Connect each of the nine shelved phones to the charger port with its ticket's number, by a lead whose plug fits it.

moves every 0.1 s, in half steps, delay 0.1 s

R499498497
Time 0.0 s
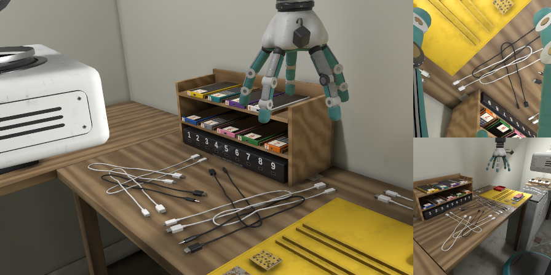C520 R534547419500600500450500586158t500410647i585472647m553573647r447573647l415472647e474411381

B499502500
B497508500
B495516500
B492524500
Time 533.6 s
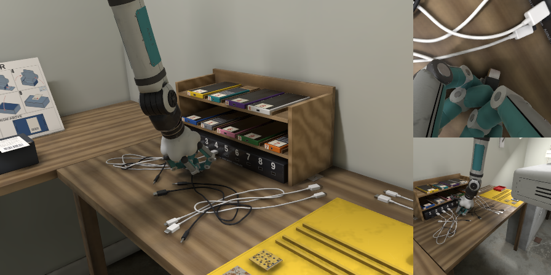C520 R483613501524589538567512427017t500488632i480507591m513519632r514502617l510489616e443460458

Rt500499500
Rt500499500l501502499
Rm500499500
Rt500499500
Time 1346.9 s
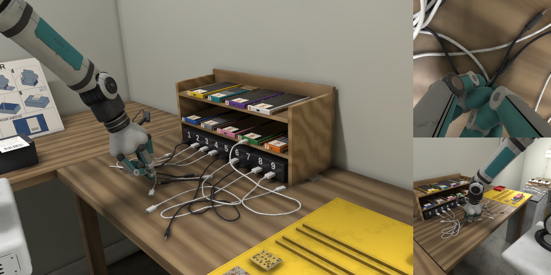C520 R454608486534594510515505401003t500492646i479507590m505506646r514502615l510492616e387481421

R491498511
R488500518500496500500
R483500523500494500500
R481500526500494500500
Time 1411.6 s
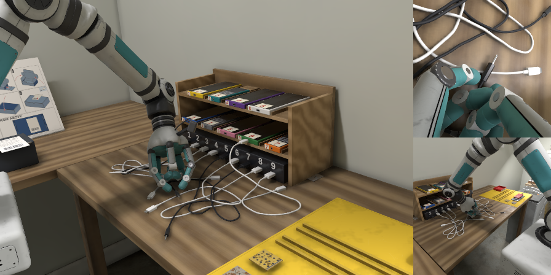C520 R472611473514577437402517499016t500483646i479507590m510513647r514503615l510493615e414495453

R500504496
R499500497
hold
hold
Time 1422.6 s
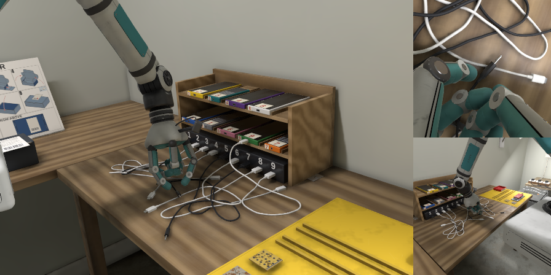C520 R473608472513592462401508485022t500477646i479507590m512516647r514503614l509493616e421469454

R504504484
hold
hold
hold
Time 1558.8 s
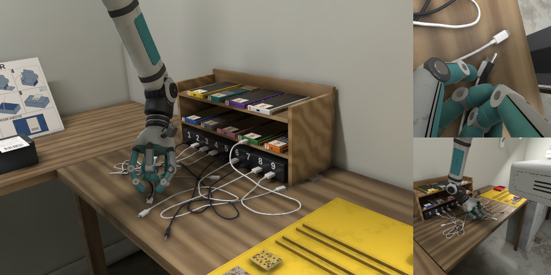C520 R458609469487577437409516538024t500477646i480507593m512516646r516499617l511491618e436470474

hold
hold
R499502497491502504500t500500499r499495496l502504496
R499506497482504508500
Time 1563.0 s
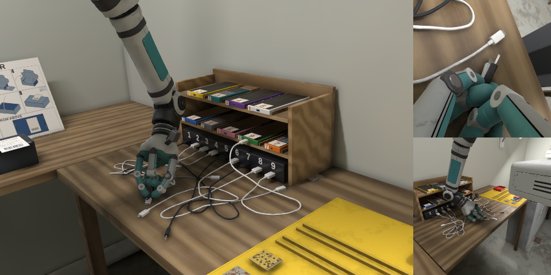C520 R458612468482567428410519540007t500491644i480507592m506508647r516501616l511490618e437481476

hold
hold
R499496497
R499494497
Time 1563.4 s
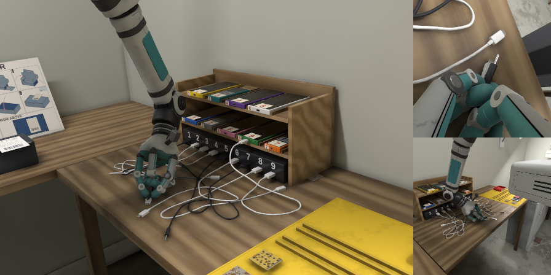C520 R458612468482567428410519540007t500492644i480507592m506509647r516501616l511490618e437481476

R499488497
R499484497
R499486497
hold
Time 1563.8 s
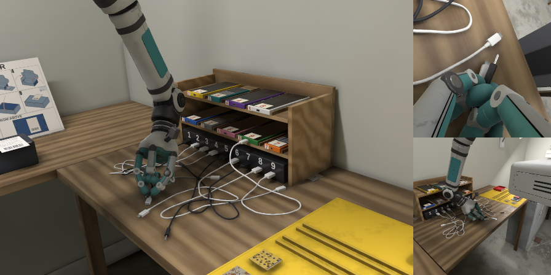C520 R458609468483567428410520540007t500492644i480507592m506509647r516501616l511490618e436478476

hold
hold
R501496503500492500500
R502490508501484498500
R503484515503474499500
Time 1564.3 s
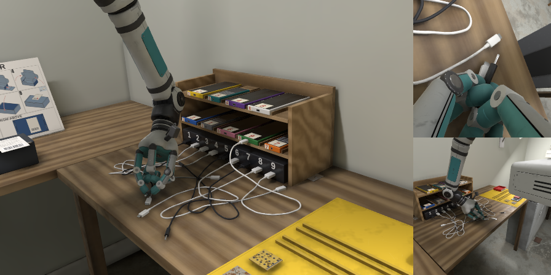C520 R459609469484567428409519538007t500492644i480507592m506509647r516501616l511490618e436478476

R505480519503466502500
R505480519503464502500
R505480519504464500500
R505478519503464502500
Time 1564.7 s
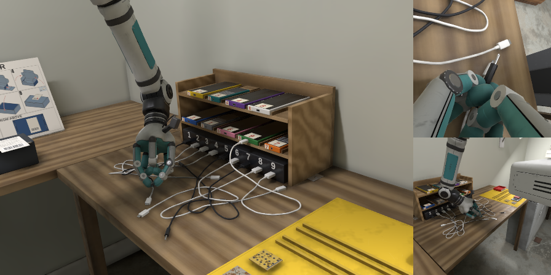C520 R460606473501569427403518516007t500492644i480507592m506509647r516501616l511491617e430473479

R505480519503464502500
R507482520502464501500
R507482520502464501500
R506484522503466502500
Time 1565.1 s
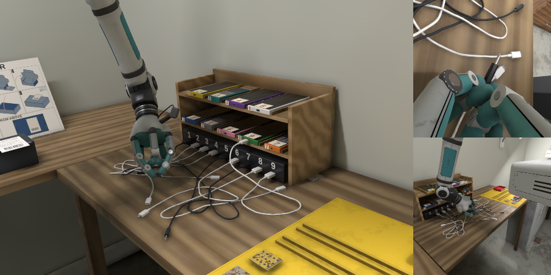C520 R462602478519570432402517490007t500492644i480507592m506509647r516501616l511491617e425467481

R506486522503466504500
R506488522503464504500
R508488523503464502500
R506488522503464502500
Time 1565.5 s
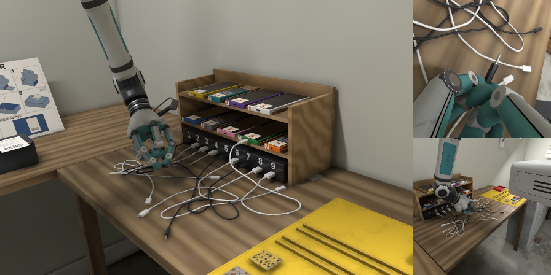C520 R464599484535572440408515464007t500492644i480507592m506509647r516501616l511491617e420462482

R505488524501464503500
R508488523501464503500
R509488521501464503500
R508488523503464504500
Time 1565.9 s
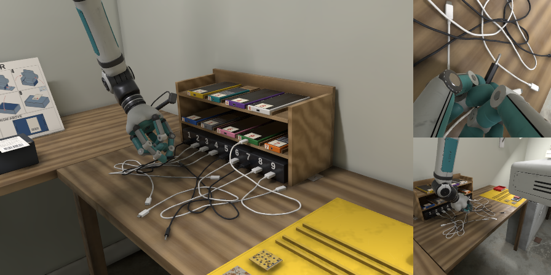C520 R466597489549574453421514440007t500492644i480507592m506509647r516501616l511491617e417457482

R506488522503464504500
R506488522501466503500
R509488521500466504500
R509488521500464504500
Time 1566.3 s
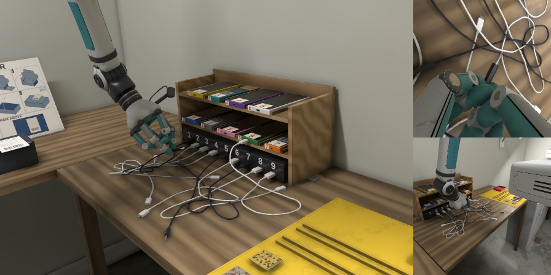C520 R469594496558575470442512419007t500492644i480507592m506509647r516501616l511491617e415452480

R509488521501464503500
R508488523501464503500
R508488523500464504500
R510490524498464503500
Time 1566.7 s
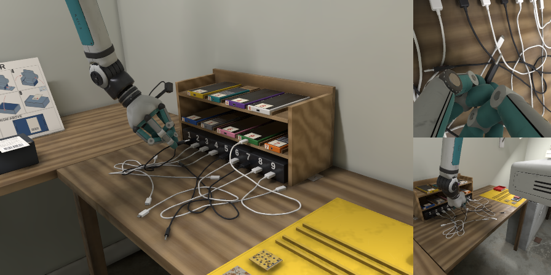C520 R471592502562577486466510406007t500492644i480507592m506509647r516501616l511491617e415448478

R510492526499464502500
R513494530501464503500
R513494530500466504500
R513494530498466503500
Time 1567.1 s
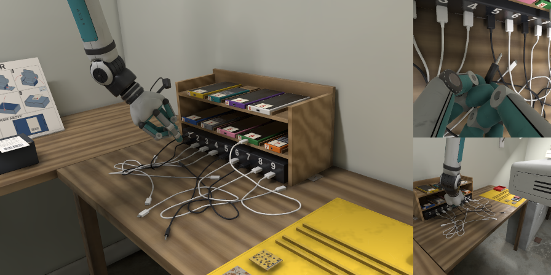C520 R473591508562578500490509401007t500492644i480507592m506509647r516501616l511491617e416447476

R512494532499464502500
R512494532499464502500
R514494533498466503500
R515498527499472502500
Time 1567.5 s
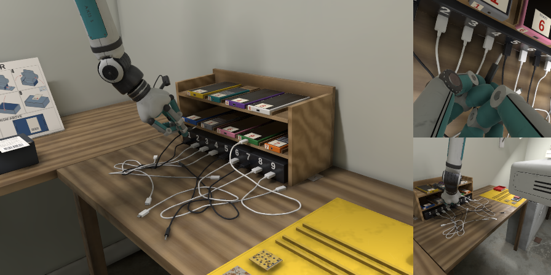C520 R476590516558580515516507402007t500492644i480507592m506509647r516501616l511491617e419446474

R515504522499480502500
R516508516
R516510513
R511510509
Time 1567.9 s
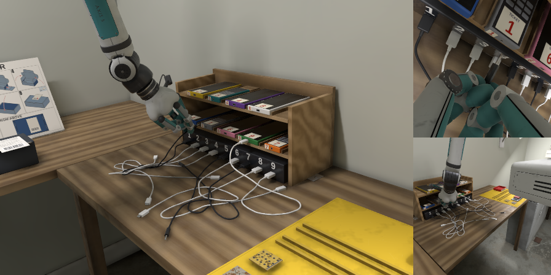C520 R479591522554581523531506405007t500492644i480507592m506509647r516501616l511491617e422448473

R509506505
R504502500
hold
hold
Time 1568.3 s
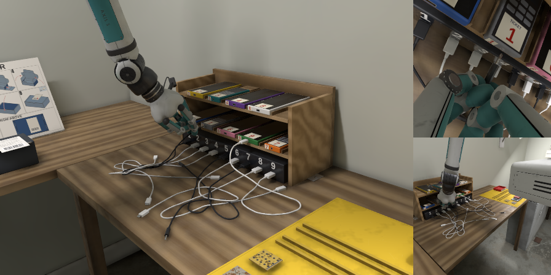C520 R481593524554581523531506405007t500492644i480507592m506509647r516501616l511491617e423450474

hold
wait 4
R504500497496500503500
R507502499494500506500
R504502500
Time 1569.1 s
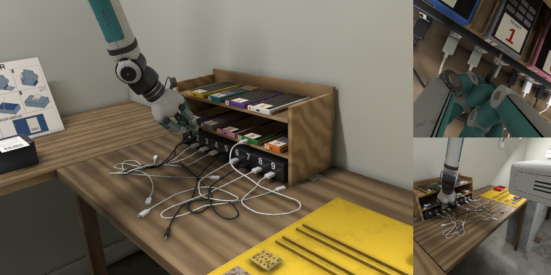C520 R482594524552583521531504405007t500492644i480507592m506509647r516501616l511491617e423450474

hold
hold
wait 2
R501498498
hold
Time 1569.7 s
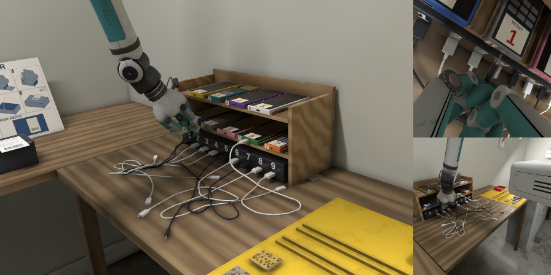C520 R482594525552583521531504405007t500492644i480507592m506509647r516501616l511491617e424451474

R501498498
R501498498
R501498498
R501498498
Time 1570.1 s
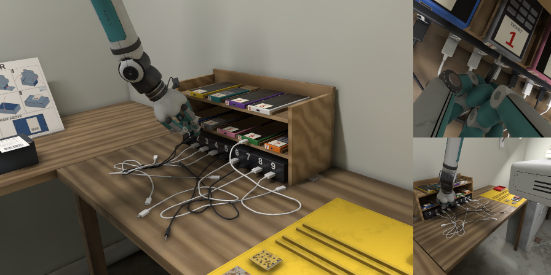C520 R483594525552583521531504405007t500492644i480507592m506509647r516501616l511491617e424451474

R501498498
R501498498
R500498500
hold
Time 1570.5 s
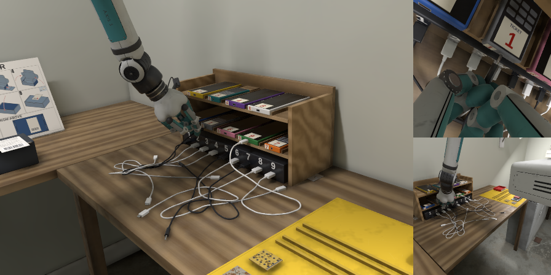C520 R483594525552583521531504405007t500492644i480507592m506509647r516501616l511491617e424451474

R501496498
hold
hold
hold
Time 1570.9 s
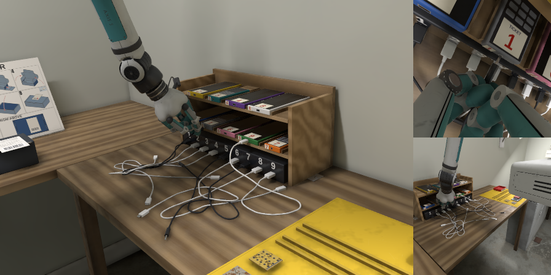C520 R483594525552583521531504405007t500492644i480507592m506509647r516501616l511491617e424451474

R501496498
hold
R501494498
R503494499
R502494501
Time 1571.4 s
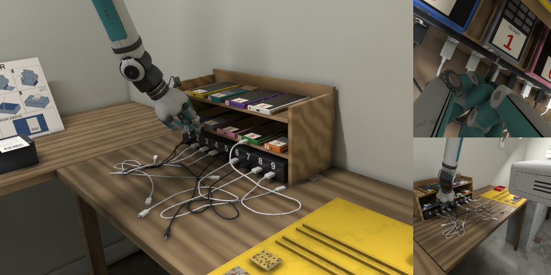C520 R483593525552583521531504405007t500492644i480507592m506509647r516501616l511491617e424451474

R503494502
R503496502
R504498500
R504498500
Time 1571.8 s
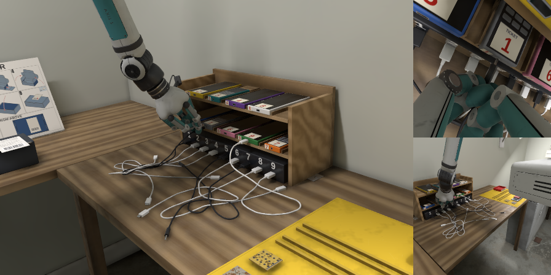C520 R484593526552583521531504405007t500492644i480507592m506509647r516501616l511491617e424451474

hold
Rt500502501
hold
hold
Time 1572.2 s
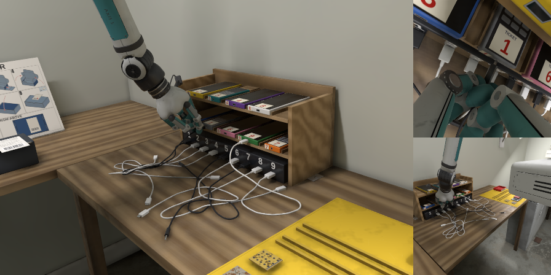C520 R484593526552583521531504405007t500492646i480507592m506509647r516501616l511491617e424451474

Rt500502500m498495497
R503498499498500499500t500504499
Rt500505498
R504498500498500499500
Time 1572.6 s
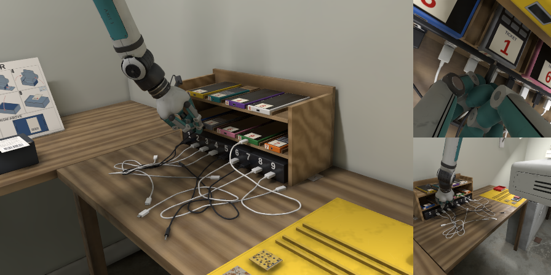C520 R485593527552583520531503405007t500493646i480507592m506509647r516501616l511491618e424451474

R504498500497500498500
R503498502
R505500503499500497500
R505500503
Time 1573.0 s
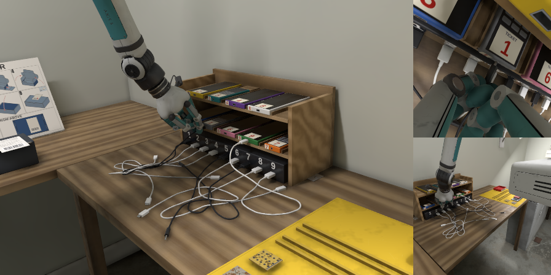C520 R485593527553583518531501405006t500493646i480507592m505510647r516501616l511491618e424452475

R505498503499500497500t500498500r499495496l502504496
R507496504497500496500t500496501
Rt500496501
Rt500498500
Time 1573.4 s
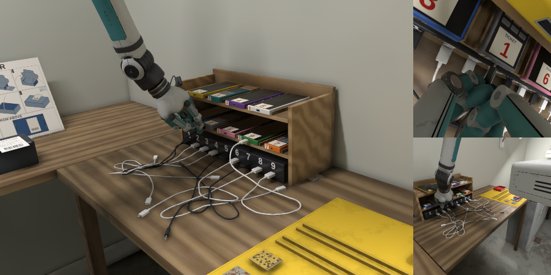C520 R485593527554582517531499405008t500490647i480507592m503510646r515501616l511491618e423452475

Rt500503498
Rt500507496
R500498500
hold
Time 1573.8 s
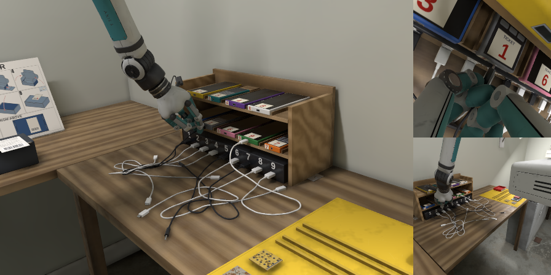C520 R486593527554582517531499405008t500490646i480507592m503510646r515501616l511491618e423452475

Rt500504500
R499498497t500502501
hold
R499498497t500505498
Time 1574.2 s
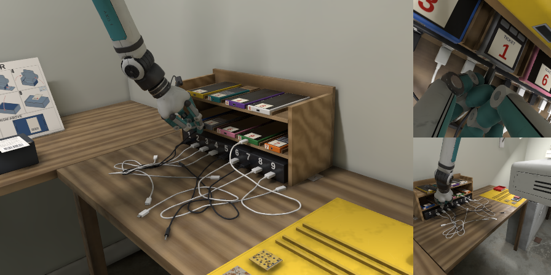C520 R485593527554582517531499405008t500490648i480507592m503510646r515501616l511491618e423452475

Rt500507497
Rt500505497
hold
Rt500496501m501502500
Rm502501500
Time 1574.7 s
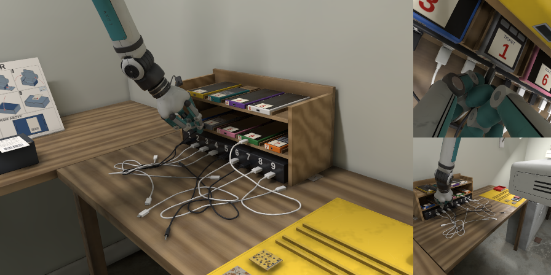C520 R485593527554582517531499405009t500490648i480507592m504511646r515501616l511491618e423452475

Rt500496501m503501500
Rt500496501m504500500
Rt500496501m502501500
Rt500496501m502502500
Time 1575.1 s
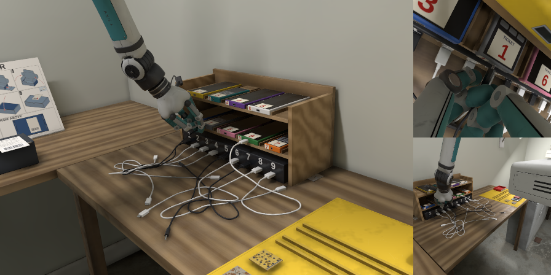C520 R486593527554582517531499405014t500484649i480507592m507512646r515501616l511491618e423452475

Rt500496501m502502500
Rt500496501
Rt500496500m502502500
Rt500496500m502502500
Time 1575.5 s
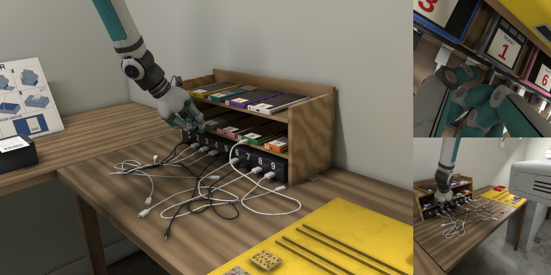C520 R486593527554582517531499405018t500480650i480507592m509513646r515501616l511491618e423452475

Rt500496500
Rt500498500
hold
R499498497502498501500t500507495r497485483l507514483
